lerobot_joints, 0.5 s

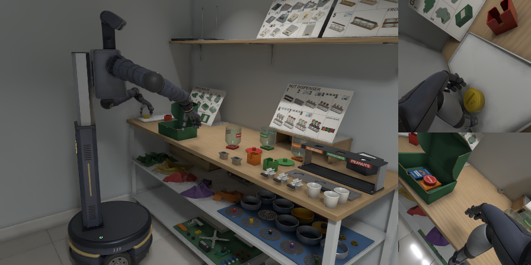R joints 65 75 -92 117 70 -33 15, 447 -252 908, -8 11 -99, 83 56 0, 96, tips 15 -12 123, 21 106 124, 4 106 126, -12 107 122, -28 103 103. L joints -5 28 40 88 34 -64 -37, 399 628 823, -3 25 -97, -99 -10 1, 71, tips 15 -4 124, 21 -90 125, 4 -90 125, -12 -91 122, -27 -89 109. Torso joints 756. Base. Camera -178 -1884 1354, 38 89 -26, 92 -39 2
{"right_j1.pos": 65.1, "right_j2.pos": 74.6, "right_j3.pos": -91.9, "right_j4.pos": 116.7, "right_j5.pos": 70.1, "right_j6.pos": -32.5, "right_j7.pos": 15.3, "right_grip.pos": 100, "right_thumb_x.pos": 14.8, "right_thumb_y.pos": -12.1, "right_thumb_z.pos": 123.0, "right_index_x.pos": 20.8, "right_index_y.pos": 105.5, "right_index_z.pos": 123.9, "right_middle_x.pos": 4.3, "right_middle_y.pos": 106.0, "right_middle_z.pos": 125.6, "right_ring_x.pos": -12.3, "right_ring_y.pos": 106.8, "right_ring_z.pos": 121.6, "right_little_x.pos": -27.7, "right_little_y.pos": 102.7, "right_little_z.pos": 103.2, "left_j1.pos": -5.0, "left_j2.pos": 28.0, "left_j3.pos": 40.5, "left_j4.pos": 88.1, "left_j5.pos": 33.6, "left_j6.pos": -63.9, "left_j7.pos": -37.4, "left_grip.pos": 74, "left_thumb_x.pos": 15.0, "left_thumb_y.pos": -3.6, "left_thumb_z.pos": 124.4, "left_index_x.pos": 20.8, "left_index_y.pos": -89.8, "left_index_z.pos": 125.4, "left_middle_x.pos": 4.2, "left_middle_y.pos": -90.2, "left_middle_z.pos": 125.2, "left_ring_x.pos": -12.1, "left_ring_y.pos": -91.1, "left_ring_z.pos": 122.0, "left_little_x.pos": -26.5, "left_little_y.pos": -88.8, "left_little_z.pos": 109.2, "t1.pos": 755.6, "forward.pos": 0.0, "left.pos": 0.0, "turn_left.pos": 0.0}

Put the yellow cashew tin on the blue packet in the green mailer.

{"right_j1.pos": 65.1, "right_j2.pos": 74.6, "right_j3.pos": -91.9, "right_j4.pos": 116.7, "right_j5.pos": 70.2, "right_j6.pos": -32.5, "right_j7.pos": 15.2, "right_grip.pos": 100, "right_thumb_x.pos": 14.9, "right_thumb_y.pos": -12.1, "right_thumb_z.pos": 123.2, "right_index_x.pos": 20.7, "right_index_y.pos": 105.5, "right_index_z.pos": 124.0, "right_middle_x.pos": 4.4, "right_middle_y.pos": 106.3, "right_middle_z.pos": 125.5, "right_ring_x.pos": -12.2, "right_ring_y.pos": 106.7, "right_ring_z.pos": 121.6, "right_little_x.pos": -28.0, "right_little_y.pos": 104.7, "right_little_z.pos": 102.6, "left_j1.pos": -5.1, "left_j2.pos": 26.9, "left_j3.pos": 39.8, "left_j4.pos": 85.0, "left_j5.pos": 33.8, "left_j6.pos": -59.8, "left_j7.pos": -39.2, "left_grip.pos": 74, "left_thumb_x.pos": 15.0, "left_thumb_y.pos": -3.4, "left_thumb_z.pos": 124.4, "left_index_x.pos": 20.8, "left_index_y.pos": -90.0, "left_index_z.pos": 125.4, "left_middle_x.pos": 4.2, "left_middle_y.pos": -90.0, "left_middle_z.pos": 125.2, "left_ring_x.pos": -12.1, "left_ring_y.pos": -91.3, "left_ring_z.pos": 122.0, "left_little_x.pos": -27.3, "left_little_y.pos": -92.2, "left_little_z.pos": 107.9, "t1.pos": 755.6, "forward.pos": -0.1, "left.pos": 0.0, "turn_left.pos": 0.0}
